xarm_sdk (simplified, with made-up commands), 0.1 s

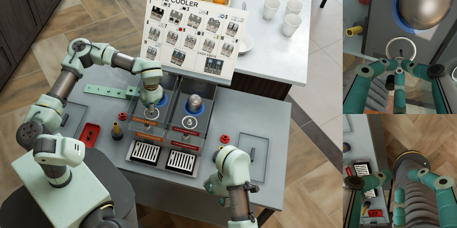R 393 -327 406, 0 0 -100, -100 0 0, 31, tips 0 -23 147, 20 12 147, -21 12 147. L 499 150 275, -1 0 -100, 99 -13 -1, 8, tips 0 11 146, 10 -6 146, -11 -7 146. Base. Camera -34 -498 1512, 39 38 -84, 74 -67 4
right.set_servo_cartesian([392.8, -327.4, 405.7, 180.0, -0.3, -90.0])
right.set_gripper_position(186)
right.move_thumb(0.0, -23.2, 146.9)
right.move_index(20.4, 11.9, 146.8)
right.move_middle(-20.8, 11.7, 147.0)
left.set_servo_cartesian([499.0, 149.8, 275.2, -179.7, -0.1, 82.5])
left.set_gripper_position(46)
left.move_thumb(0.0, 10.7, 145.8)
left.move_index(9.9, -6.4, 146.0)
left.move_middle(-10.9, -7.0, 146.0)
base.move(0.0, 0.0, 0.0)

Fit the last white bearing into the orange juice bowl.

right.set_servo_cartesian([393.0, -327.2, 405.7, 180.0, -0.3, -90.0])
right.set_gripper_position(185)
right.move_index(20.1, 11.3, 146.8)
right.move_middle(-20.1, 11.5, 147.0)
left.set_servo_cartesian([505.6, 154.5, 276.0, -178.7, 1.0, 82.5])
left.set_gripper_position(0)
left.move_thumb(0.0, 4.8, 143.4)
left.move_index(1.1, -2.8, 141.7)
left.move_middle(-0.9, -1.0, 141.0)
